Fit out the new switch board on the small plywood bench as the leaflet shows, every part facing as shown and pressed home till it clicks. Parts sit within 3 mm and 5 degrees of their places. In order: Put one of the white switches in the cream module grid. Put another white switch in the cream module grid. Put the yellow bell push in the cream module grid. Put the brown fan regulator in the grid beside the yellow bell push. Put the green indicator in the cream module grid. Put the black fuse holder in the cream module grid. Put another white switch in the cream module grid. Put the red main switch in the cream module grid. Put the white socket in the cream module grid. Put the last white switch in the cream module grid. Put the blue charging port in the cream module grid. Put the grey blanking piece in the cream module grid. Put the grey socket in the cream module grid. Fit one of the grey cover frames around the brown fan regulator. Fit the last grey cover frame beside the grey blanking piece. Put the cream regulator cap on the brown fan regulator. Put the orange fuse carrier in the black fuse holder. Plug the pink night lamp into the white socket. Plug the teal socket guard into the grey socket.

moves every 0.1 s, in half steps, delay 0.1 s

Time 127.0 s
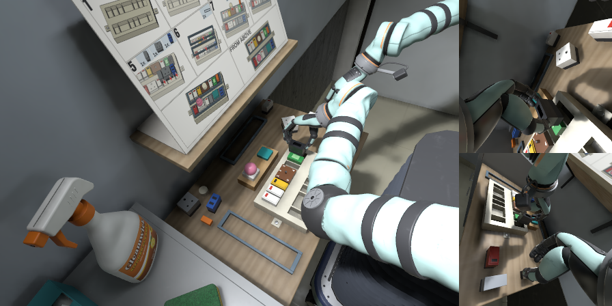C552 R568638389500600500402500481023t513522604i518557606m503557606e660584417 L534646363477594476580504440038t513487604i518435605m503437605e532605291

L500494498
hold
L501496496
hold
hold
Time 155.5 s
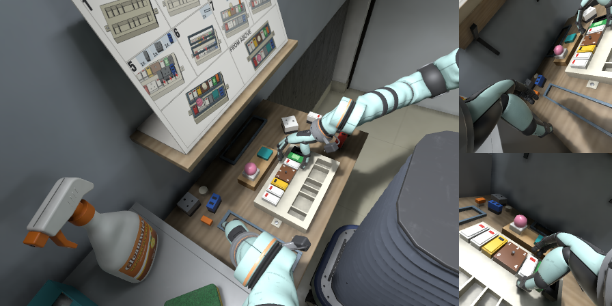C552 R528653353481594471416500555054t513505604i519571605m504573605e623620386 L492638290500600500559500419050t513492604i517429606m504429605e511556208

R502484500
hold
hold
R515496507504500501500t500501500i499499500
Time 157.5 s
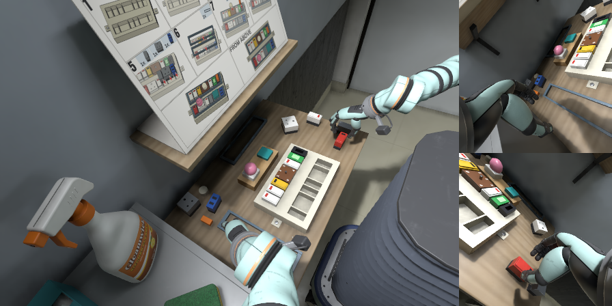C552 R570653375500600500421500561031t513517604i518561605m503561605e655615395 L492638290500600500559500419050t513492604i517429606m504429605e511556208

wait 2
R502506500
R502516498500498500500
R502520498
R504520501
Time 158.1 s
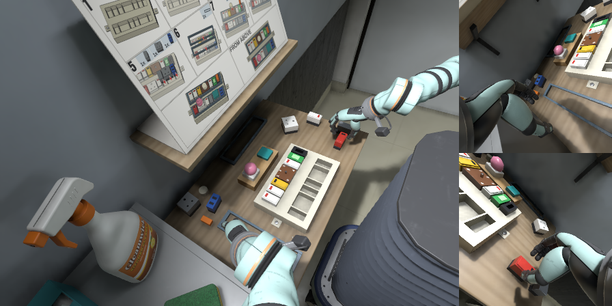C552 R569655375500600500420500560032t513517604i518561605m503561605e655615395 L492638290500600500559500419050t513492604i517429606m504429605e511556208

R504516501
R502512498
hold
hold
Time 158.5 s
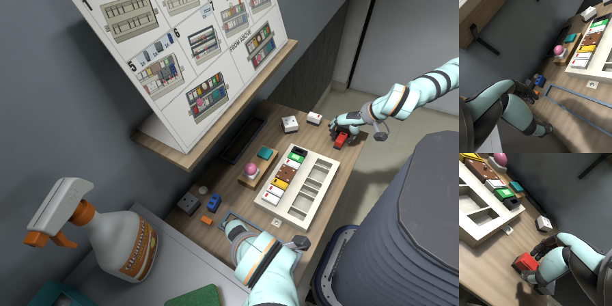C552 R570659375500600500420500560032t513517604i518561605m503561605e656615394 L492638290500600500559500419050t513492604i517429606m504429605e511556208

hold
Rt500505500i500495500m500495500
hold
Rt500505500i500495500m500495500
Rt500504500i500495500m500495500
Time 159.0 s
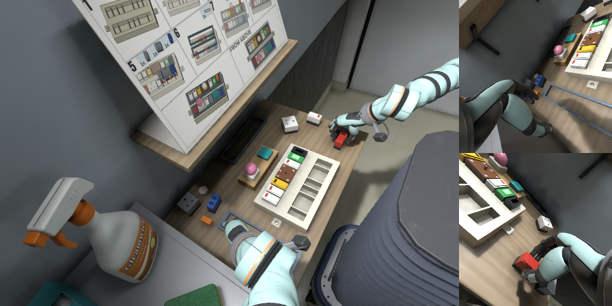C552 R570659375500600500420500560025t513520604i518557605m503558605e656615394 L492638290500600500559500419050t513492604i517429606m504429605e511556208

Rt500504500i500495500m500495500
Rt500499500i500499500m500497500
R502498500t500507498i500495498m500498499
Rt501516495i500491497m500497498
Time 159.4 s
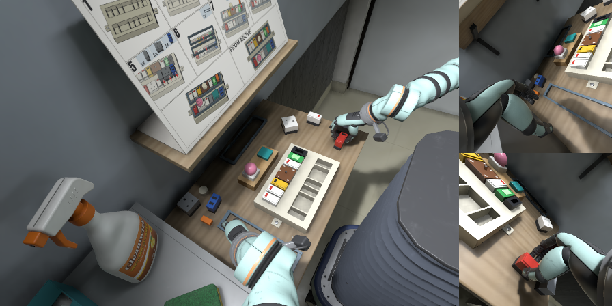C552 R570659375500600500420500560020t513522605i518554606m503554606e656615394 L492638290500600500559500419050t513492604i517429606m504429605e511556208

Rt502522493i499488496m500495498
Rt502520493m501494497
Ri499487495m501493497
Ri500486495
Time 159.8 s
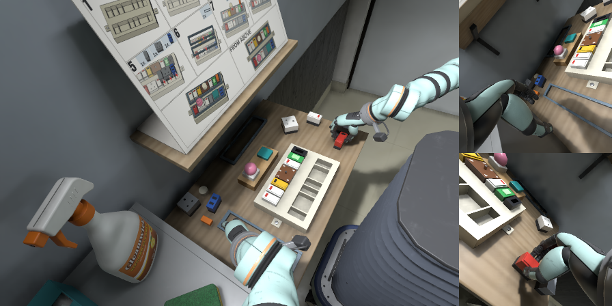C552 R570659375500600500420500560017t513524604i517554605m503554605e656615394 L492638290500600500559500419050t513492604i517429606m504429605e511556208

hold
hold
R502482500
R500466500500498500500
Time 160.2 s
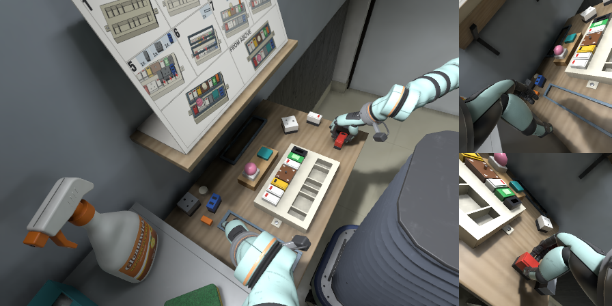C552 R570659375500600500420500560017t513524604i518553605m504554605e656615394 L492638290500600500559500419050t513492604i517429606m504429605e511556208

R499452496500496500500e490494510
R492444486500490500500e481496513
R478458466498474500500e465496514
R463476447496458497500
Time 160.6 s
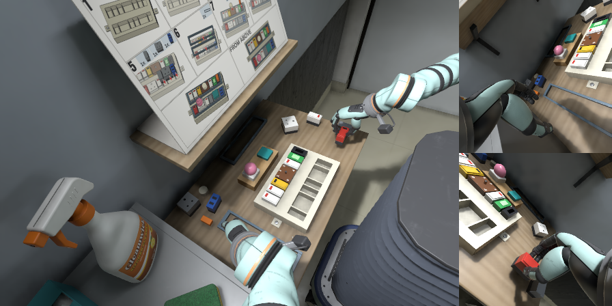C552 R569650374500600500418500557017t513524604i518553605m504554605e654614396 L492638290500600500559500419050t513492604i517429606m504429605e511556208

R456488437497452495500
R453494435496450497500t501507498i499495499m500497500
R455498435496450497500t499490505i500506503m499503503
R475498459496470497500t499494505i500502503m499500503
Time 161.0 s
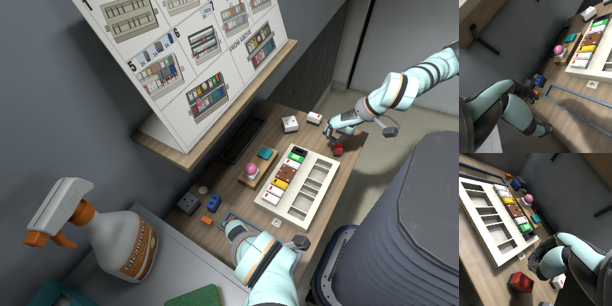C552 R559647361503600499403503526000t513537600i518545603m504547602e641614399 L492638290500600500559500419050t513492604i517429606m504429605e511556208

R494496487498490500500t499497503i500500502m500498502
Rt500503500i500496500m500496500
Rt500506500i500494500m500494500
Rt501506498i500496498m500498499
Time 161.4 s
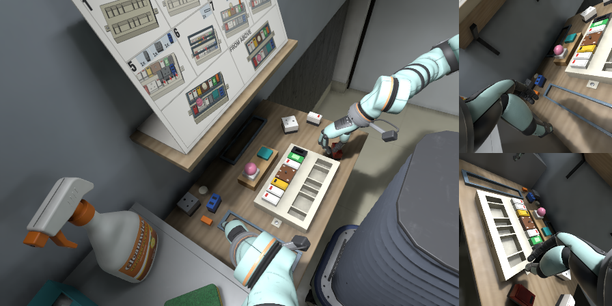C552 R556647355504600498401504512001t512532604i517546606m504546605e636613399 L492638290500600500558500419050t513492604i517429606m504429605e511556208

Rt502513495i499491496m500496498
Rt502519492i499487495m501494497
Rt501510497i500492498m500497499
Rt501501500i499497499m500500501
